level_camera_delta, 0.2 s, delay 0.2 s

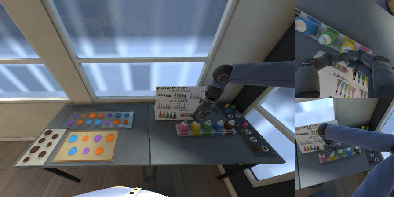R 371 585 435, 1 100 0, -90 1 -44, 10, tips 0 -18 158, 15 15 160, -15 14 160. Base. Camera 1526, 0 66 75, 100 0 0

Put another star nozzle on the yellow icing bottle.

R496504497500499501497t500501499i500498499m500499500 B500500500
